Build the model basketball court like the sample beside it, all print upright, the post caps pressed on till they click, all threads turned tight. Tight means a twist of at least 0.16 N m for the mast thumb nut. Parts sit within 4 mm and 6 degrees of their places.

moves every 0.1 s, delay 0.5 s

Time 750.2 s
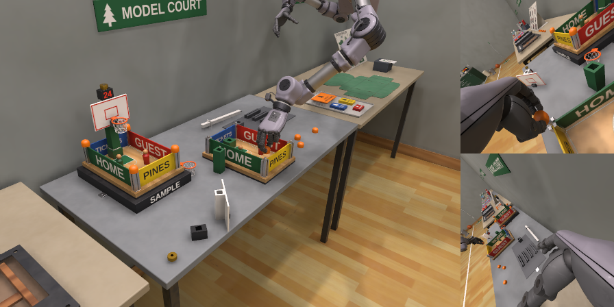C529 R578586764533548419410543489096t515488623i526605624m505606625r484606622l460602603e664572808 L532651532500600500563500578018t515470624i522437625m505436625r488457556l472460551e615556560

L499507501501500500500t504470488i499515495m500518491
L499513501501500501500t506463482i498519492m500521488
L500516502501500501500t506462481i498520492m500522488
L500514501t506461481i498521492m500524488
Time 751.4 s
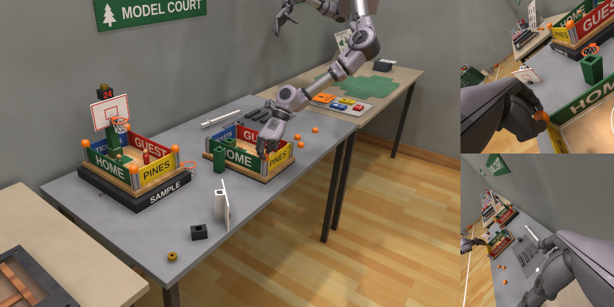C529 R577586764533548419410543489096t515488623i526605624m505606625r484606622l460602603e664572808 L532659533499600501563500578018t515469624i522437625m505436626r488457556l472460551e616567566

L510515502
L513519503t505460480i498522491m500521490
L513519503
hold
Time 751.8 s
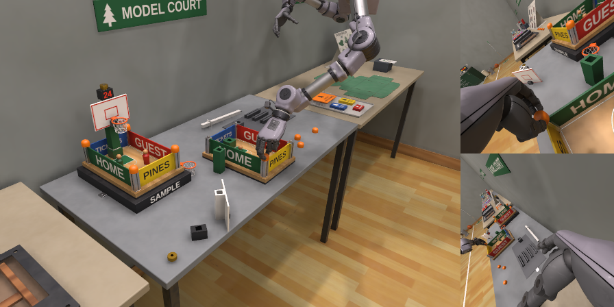C529 R577586764533548419410543489096t515488623i526605624m505606625r484606622l460602603e664572808 L531659532499600501563500578018t515469624i522438625m505436625r488457556l472460551e616567567

hold
L506510502501499499500
L502503501501500500500t504468487i499517494m500517493
L500501500t501489497i500506499m500506498
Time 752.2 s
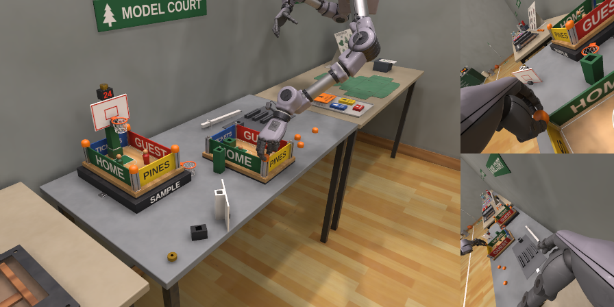C529 R577586763533548419410543489096t515488623i526605624m505606625r484606622l460602603e664572808 L532659532498600500564502577018t515469624i522437625m505436625r488457556l472460551e617568567

L500500499500500500500t500501500i500499500m500500499
hold
L500501500t500501500m500499500
Li500499500m500499500
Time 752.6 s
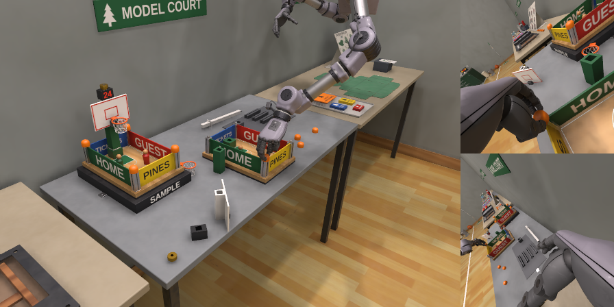C529 R577586764533548419410543489096t515488623i526605624m505606625r484606622l460602603e664572808 L532659532498600500564501577018t514469624i522437625m505435626r488457556l472460551e617568567

L500499500t501502500i500497500m500496500
L501492500t501507500i501493500m500492500r500501503l500501502
L501482501500501500500t501504500i500497500m500497500r500502505l500501504
L506474509500505500500t500504500i500496500m500496500r500501505l500502505
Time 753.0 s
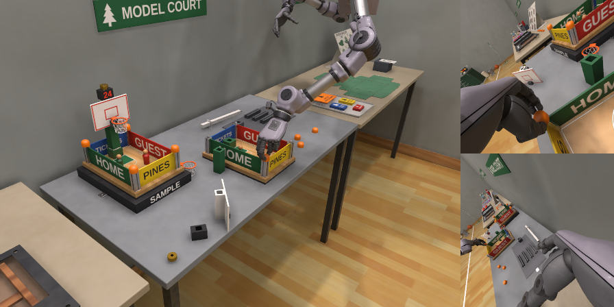C529 R577586764533548419410543489096t515488623i526605624m505606625r484606622l460602603e664572808 L532659532498600500564501577022t514472624i522436625m505435625r488457556l472460551e617567566

L513473522500510500500t500504500i500495500m500496500r500501505l500501504
L521486537500515500500t500507500i501493500m500493500r500501505l500501504
L525502546500518500500m500495500
L528510549501520499500m500498500r500500503
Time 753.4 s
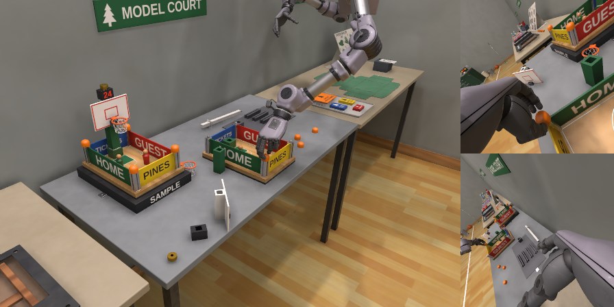C529 R578586764533548419410543489096t515488623i526605624m505606625r484606622l460602603e664572808 L532657532497600500564501577030t515476624i522431625m505429625r488458557l472460552e617566565

L528510549501521499500r500500502l500500501
L527509548500520500500
L527510548500520500500
L528511548501520500500
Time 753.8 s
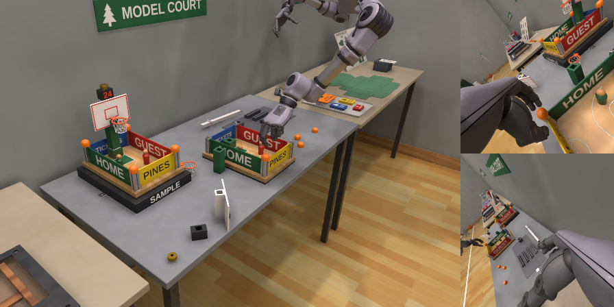C529 R577586764533548419410543489096t515488623i526605624m505606625r484606622l460602603e664572808 L538649543497600499575503566042t515481624i523425626m505424625r489460564l473462558e617546555

L527510548501520500500
L527510548500520500500
L526510549500521500500
L526509548501521499500
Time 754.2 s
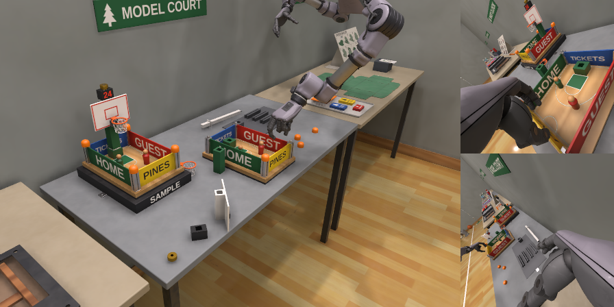C529 R577586764533548419410543489096t515488623i526605624m505606625r484606622l460602603e664572808 L549653564498600500591502541045t515484624i523424625m505423625r489460566l473462559e626547556

L526509548501520499500
L526509547500520500500
L526508544500520500500
L526507541500520500500
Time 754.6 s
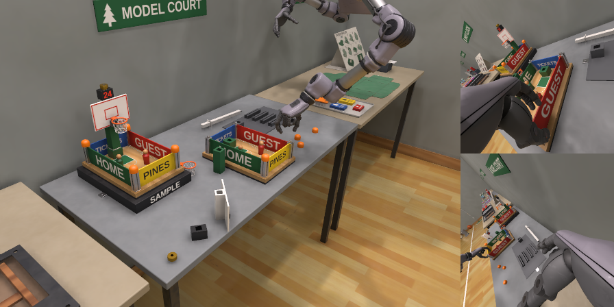C529 R578586764533548419410543489096t515488623i526605624m505606625r484606622l460602603e664572808 L560657584498600500599502514045t515484624i523424625m505423625r489460566l473462559e641555563

L525507537500520500500
L524506535500520499500
L523505531500520499500
L523504529500520499500
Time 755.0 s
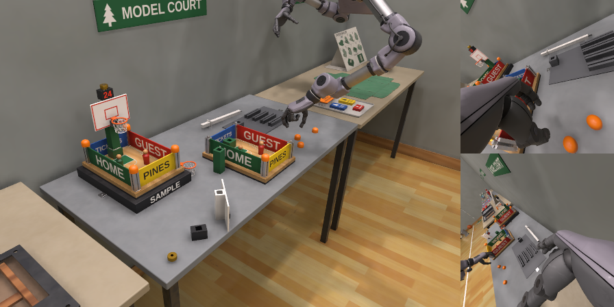C529 R577586764533548419410543489096t515488623i526605624m505606625r484606622l460602603e664572808 L571661604498600500599502484045t515484624i523424625m505423625r489460566l473462559e657565577

L523504526500520499500
L523503523500521499500
L523503520500521499500
L522502518500521499500
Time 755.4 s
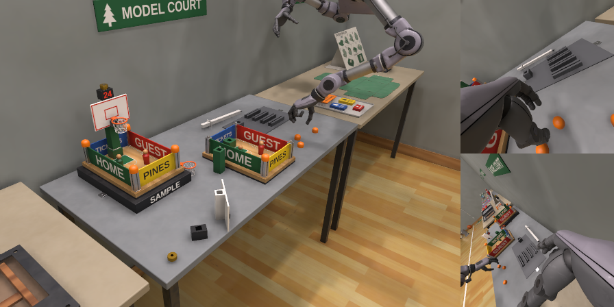C529 R578586764533548419410543489096t515488623i526605624m505606625r484606622l460602603e664572808 L581663620498600501590502457045t515484624i523424625m505423625r489460566l473462559e668570591

L522502516500521499500
L522501513500521499500
L521501511500520499500
L519507508499518499500
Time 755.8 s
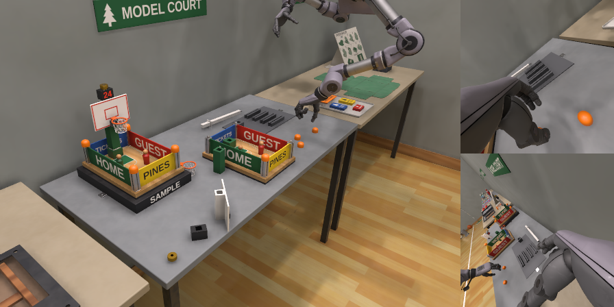C529 R577586764533548419410543489096t515488623i526605624m505606625r484606622l460602603e664572808 L590665631499600500574501433045t515484624i523424625m505423625r489460566l473462559e672571597

L516514507500516499500
L510519504500510499500
L503519501
L501512500
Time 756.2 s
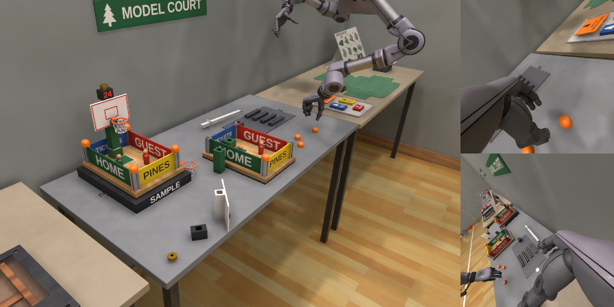C529 R577586764533548419410543489096t515488623i526605624m505606625r484606622l460602603e664572808 L599665638499600501551501414045t515484624i523424625m505423625r489460566l473462559e674571599

hold
hold
hold
hold
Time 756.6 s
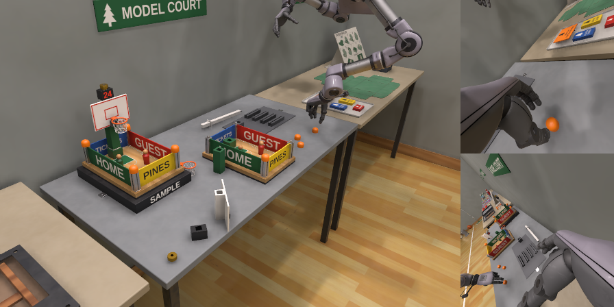C529 R577586764533548419410543489096t515488623i526605624m505606625r484606622l460602603e664572808 L604671641499600500534500406045t515484624i523424625m505423625r489460566l473462559e673573602

L500505499
L499511500
L499517500
L500519500t500498500i500502500m500502500
L500518500t500495500i500505500m500505500
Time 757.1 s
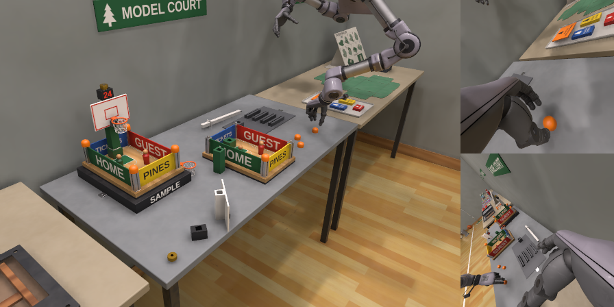C529 R577586764533548419410543489096t515488623i526605624m505606625r484606622l460602603e664572808 L605673641500600500535500406045t515484624i523424625m505423625r489460566l473462559e672575603

L500513500m500505500
L500507500i500502500m500502500
L500502500t501488498i500506499m500505498r500500498l500500499
Lt500499500i500500499m500501500r500501500l500500501
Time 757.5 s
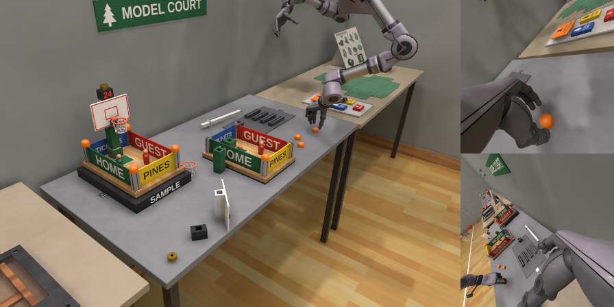C529 R577586764533548419410543489096t515488623i526605624m505606625r484606622l460602603e664572808 L604678641500600500535500406045t515484624i523424625m505423625r489460566l473462559e671577604

Lt500496499i500504499m500504499r500500499l500501500
Lt499504501i500500501m500499501r500500501l500500501
Lt500499501i500503501m500503501
Lt500499501i500503501m500504501
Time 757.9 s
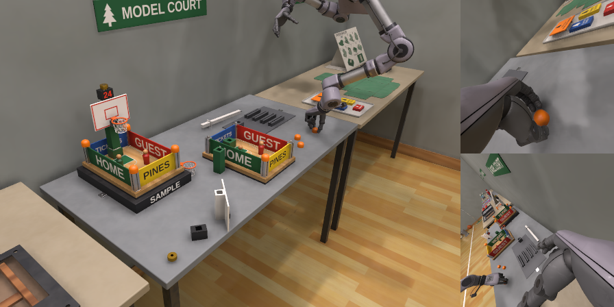C529 R577586764533548419410543489096t515488623i526605624m505606625r484606622l460602603e664572808 L605683641500600500535500406036t515479624i523428625m505427625r489460566l473462559e668580606

Lt500496500i499505500
Lt500495500i499506500m500506500
Li499506500m500506500
Lt500501500i500501500m500506500
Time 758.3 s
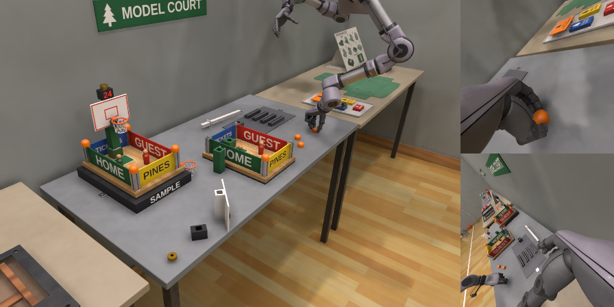C529 R577586764533548419410543489096t515488623i526605624m505606625r484606622l460602603e664572808 L604683641500600500535500406030t515475624i522431625m505430625r489460565l473462559e668580606

Lt501492498i500505498m500503498l500500499
Lt502480494i499509497m500507496r500500497l500500497
Lt503470489i499514495m500510494
Lt503471489m500512494r500500497
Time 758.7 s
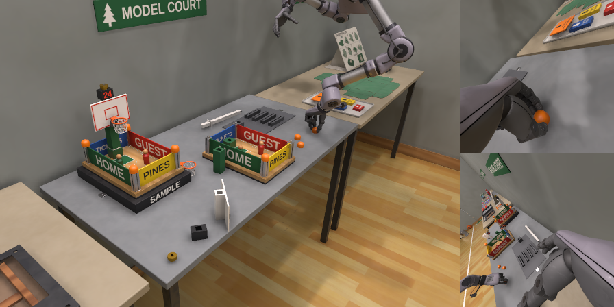C529 R577586764533548419410543489096t515488623i526605624m505606625r484606622l460602603e664572808 L604683641500600500535500406023t515473624i522436626m505435626r489460566l473462560e668580606

L500499500i499515495m500513494r500500497l500500498
L500493500t503473490m500514494r500500497l500500498
L499485500l500500498
L493476498500498500500r500500497l500500498
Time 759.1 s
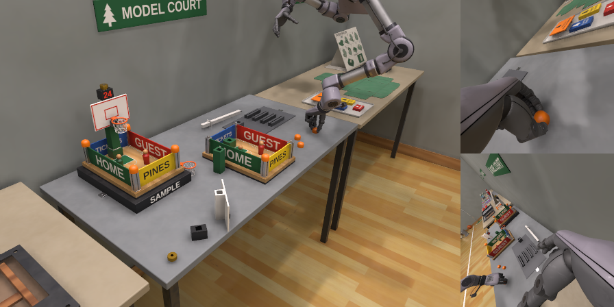C529 R577586764533548419410543489096t515488623i526605624m505606625r484606622l460602603e664572808 L605683641500600500535500406020t515472624i522437625m505437625r489460565l473462558e668580606

L485472496500496500500
L470476492500491500500r500499497l500499498
L457482489500487500500
L449486487500485500500
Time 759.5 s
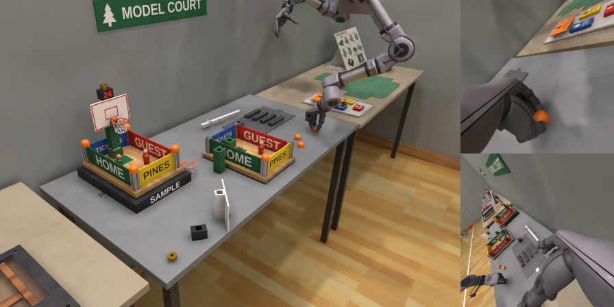C529 R577586764533548419410543489096t515488623i526605624m505606625r484606622l460602603e664572808 L604681641500600500535500406019t514471624i522437625m505436626r489460561l473462555e669579605

L448487486500484500500t504473490r500499499l500499498
L451487487500484500500
L451487488500485500500
L449487487500485501500r500499499l500499499
